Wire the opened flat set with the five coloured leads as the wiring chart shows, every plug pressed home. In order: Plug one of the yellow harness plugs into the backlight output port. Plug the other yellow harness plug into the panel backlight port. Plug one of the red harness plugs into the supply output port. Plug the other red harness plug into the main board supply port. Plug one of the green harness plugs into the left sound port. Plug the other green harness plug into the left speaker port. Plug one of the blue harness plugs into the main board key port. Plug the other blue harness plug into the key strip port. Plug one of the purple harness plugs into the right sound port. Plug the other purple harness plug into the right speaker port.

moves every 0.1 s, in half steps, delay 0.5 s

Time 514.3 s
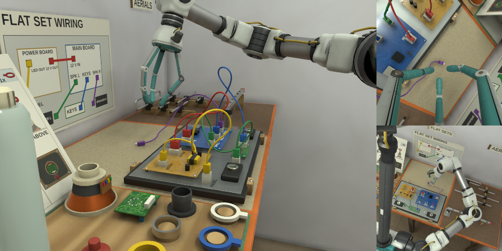C516 R475546459478596482403480512029t500480700i523513700m487508699e562505521

hold
hold
hold
hold
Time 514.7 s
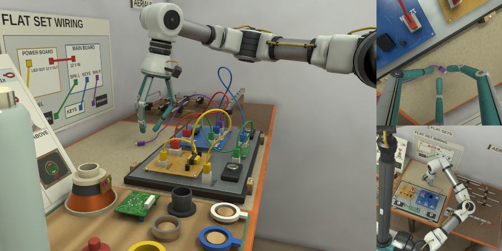C516 R472564454483598497405483476029t500480700i523513700m487508699e552507513

Rt500511500m508495500
hold
Rt500510500
hold
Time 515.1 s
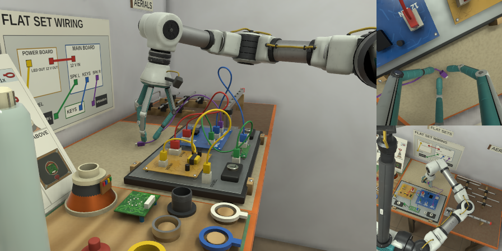C516 R472568454483599499405484472029t500480700i523513700m487508699e551509512

hold
hold
hold
hold
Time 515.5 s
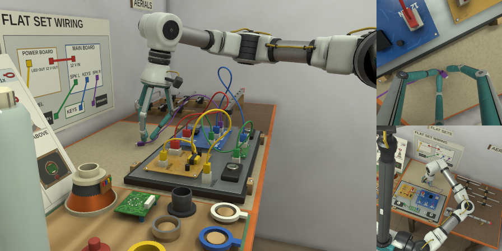C516 R472568454483599499405484472016t500490700i523513700m494504700e551510512

hold
R491502504502506492500
R482508508504512484500
R482516508504512484500
R487520503
R496520501503504497500
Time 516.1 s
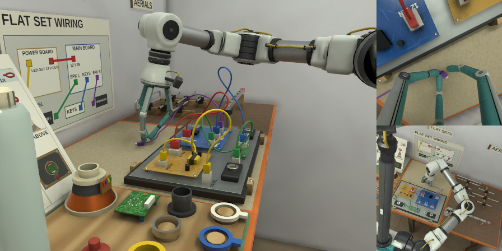C516 R472568454483599499405484472014t500493700i523513700m495503700e551510512

R498516500
hold
hold
hold
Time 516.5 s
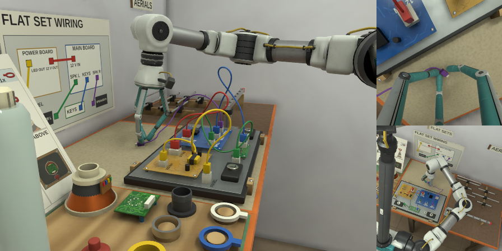C516 R470570455490599501403490477014t500493700i523513700m495503700e548509509

hold
Ri488493500
hold
Ri489494499
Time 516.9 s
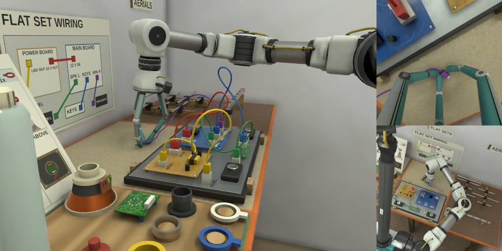C516 R469573456491600502403492478014t500493700i523513700m495503700e547510507

Ri488494498
Rt500501499i485492496m503501499
Rt500503498i484491495m505502498
Rt500504498i482490493m508504498
Rt500505498i481489492m511505497
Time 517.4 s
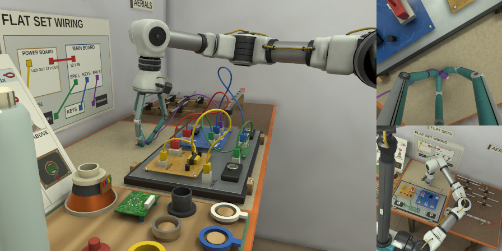C516 R469573456491600502403491478009t500493700i516509701m493503700e547510507

Rm514506497
hold
hold
R500478498
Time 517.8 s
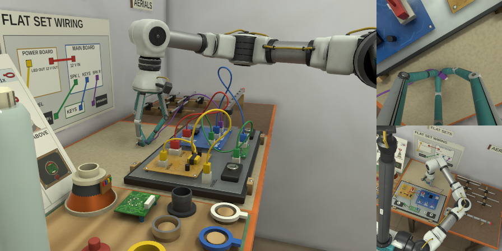C516 R469573456491600502403491478007t500493699i512507701m491502700e547510507

R498454501500502500500
R487428517498508500500
R479414536494520499500
R468420552490540500500
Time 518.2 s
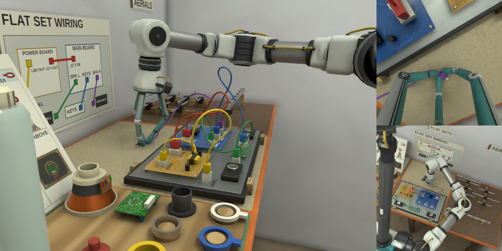C516 R469573456491600502403491478007t500494699i512507701m492504700e547510507

R465434559484560498500e506474501
R466450560482574498500
R468462560480580497500
R471468559479582495500
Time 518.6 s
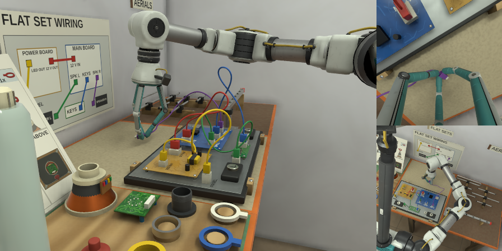C516 R468566457491600502402491480007t500494699i512507701m492504700e547508507

R475472560479584493500
R479476561480584491500
R482478562480584491500
R486482564480582489500
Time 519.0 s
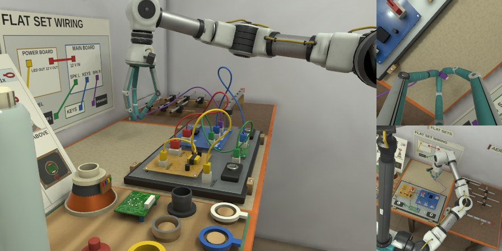C516 R463556466492600496401492511007t500494699i512507701m492504700e547503507

R489484569481582487500
R491488578481582485500
R492490581481578485500
R497492561486558488500
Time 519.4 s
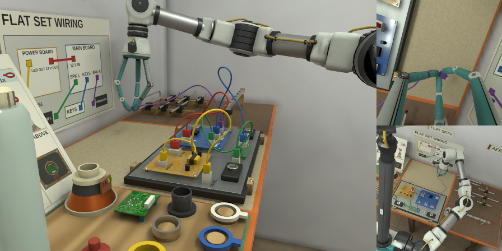C516 R458552475493599488416500554007t500494699i512507701m492504700e548502507

hold
hold
R502496500
hold
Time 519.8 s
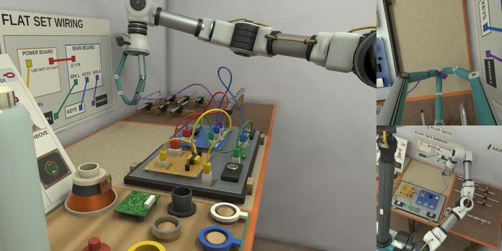C516 R456550486493598480448513585006t500494699i512507701m492504700e548502508

hold
hold
hold
hold
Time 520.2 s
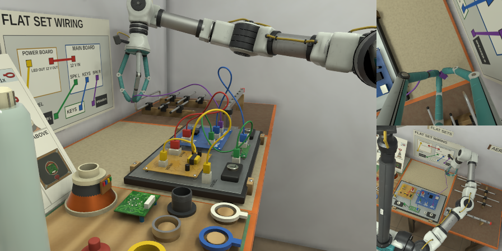C516 R456549492493597477467520592006t500494699i512507701m492504700e548502508

R503496497
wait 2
R537480507489504501500
R572462518479510503500
R606446531466516504500
R621438535457520506500
R629442528450520504500
R635446521446522503500
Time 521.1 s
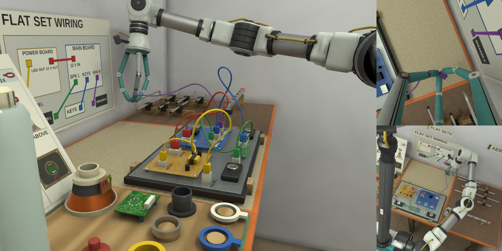C516 R456549492493597477467519592006t500494699i512507701m492504700e548502508

R640456510442522500500
R643466499438522499500
R644476487437520497500e662562551
R644482476437518497500e674552540
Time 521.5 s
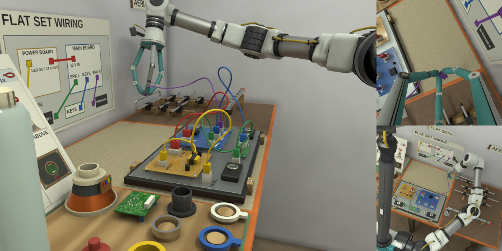C516 R468543495488593464472531591006t500494699i512507701m492504700e562505520

R642488468439516495500e677536528
R640494461439514495500e684520515
R637500454444512494500
R633504447450510494500
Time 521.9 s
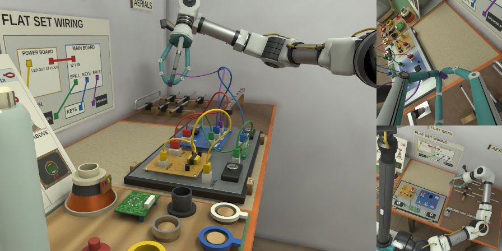C516 R489535497481578441482556581007t500494699i512507701m492504700e584515533

R629508438462506495500
R623512428474502496500
R610522414
R597532403
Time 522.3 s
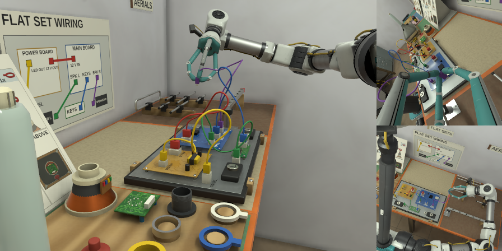C516 R511532491475556421490579560006t500494699i513507701m492504700e613521539

R567546391
R537558386498500500500
R506570384
R490580390
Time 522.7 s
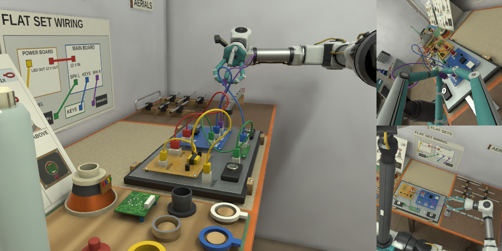C516 R531532482473538412495591541006t500494699i513507701m492504700e641514537

R485582412
R489580437
R494558466
hold
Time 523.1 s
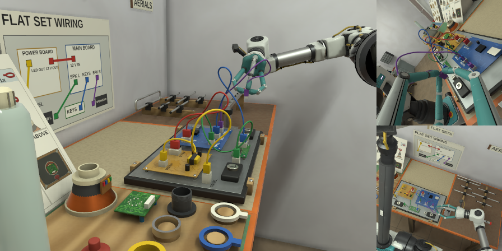C516 R543538466473536411495592538006t500494699i513507701m492504700e653504533

hold
R501502496
R501500496502500500500
hold
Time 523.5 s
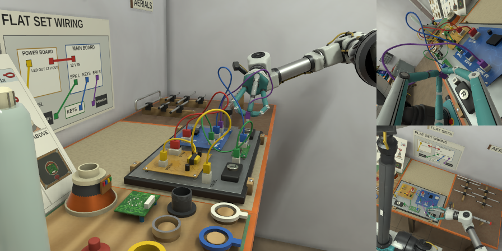C516 R542551452473535410495593537006t500494699i513507701m492504700e648510535

hold
R500500500502502500500
R500502502502504499500
R501504504
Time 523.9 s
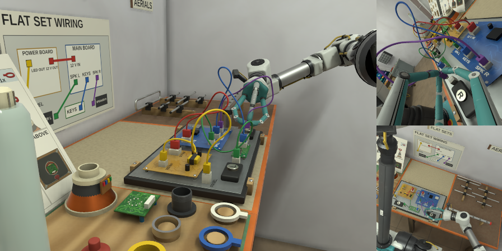C516 R541555450473535410495593538006t500494699i513507701m492504700e647511535

R501504504505504497500
hold
hold
R500500498
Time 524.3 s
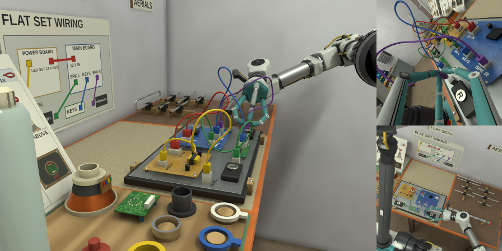C516 R541556450473536411495592538006t500494699i513506701m492504700e647511535

hold
hold
hold
hold
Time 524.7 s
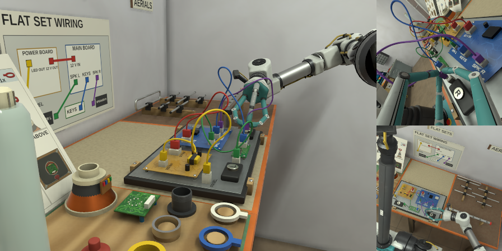C516 R541557451471538412497592540006t500494699i513506701m492504700e648510535

hold
R500498498
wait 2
R500500498
R501502496
R500504494
R500504494
R501504494
hold
R501502496
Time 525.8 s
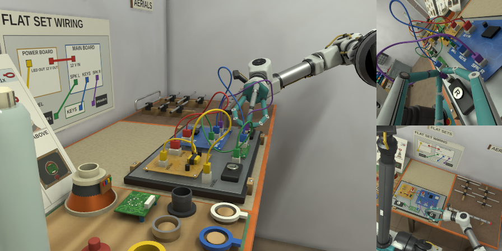C516 R541557451471538412497591541007t500494699i513507701m492504700e648510535

hold
hold
hold
R502502499
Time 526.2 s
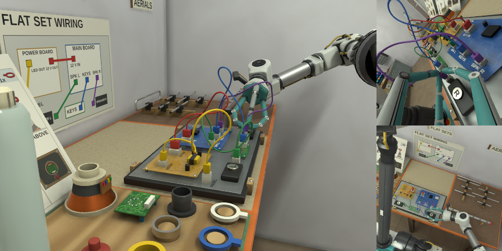C516 R541558451471538412497591541007t500494699i513507701m492504700e647511535

R502504500
R502506500
R502508500
hold
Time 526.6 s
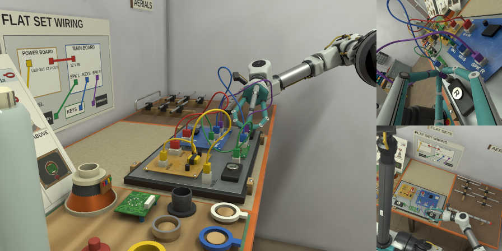C516 R541558450471538412497591540007t500494699i513506701m492504700e647511535

Rt500502501i493501498m503500500
Rt500503501i490502496m505501500
Rt500506501i486502495m506502500
Rt500508498i483503494m509505498
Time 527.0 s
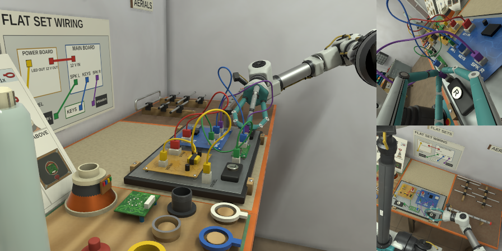C516 R541559451471538412497591540007t500493699i513505701m493503700e647511535

Rt500510496i480502494m511506497
Rt500511494i478501493m513508495
hold
hold
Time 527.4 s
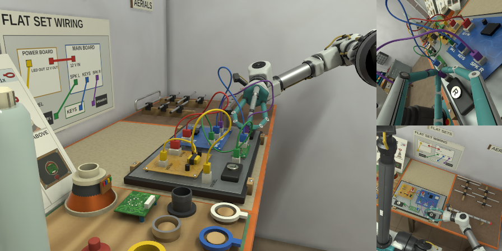C516 R541559451471538412497592540008t500491701i514506700m492501700e647511535

Rt500498501i495494499m504498500
Rt500497502i493491499m506497500
Rt500498502i490489497m509497499
R502500499500500500500t500502500i485491495m511500498
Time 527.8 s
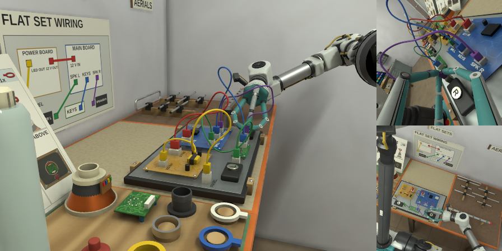C516 R541559451471538412497592540007t500494699i512509700m492504700e647511535

Rt500506498i482494493m513503497
Rt500510496i480497493m514506495
hold
R500502498
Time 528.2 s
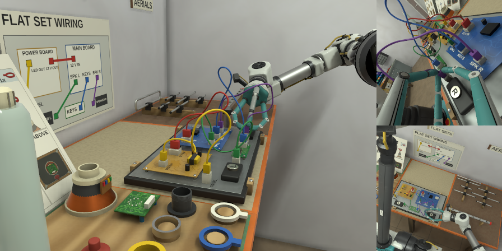C516 R541560451471538412497592540009t500490701i514504701m492501701e647511535

R500506500t500503499i493501497m503502499
R500510500t500505498i491501495m505503498
R502512500t500507498i488502495m507504498
R502512500t500510498i484501495m509506498
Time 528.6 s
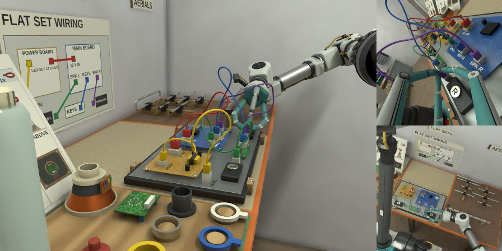C516 R541560451471537412497592540007t500491700i513505701m493502700e647511535

R502514500t500512497i481501495m511507498
Rt500515495i478502495m512508498
R500510500
hold
